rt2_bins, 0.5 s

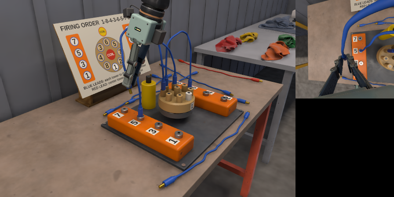R 566 177 1041, 25 19 -95, 23 -97 -13, 16. Base. Camera 94 650 1311, 58 -68 -45, -76 -65 0

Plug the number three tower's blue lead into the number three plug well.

0 96 70 161 134 82 179 255 128 128 128
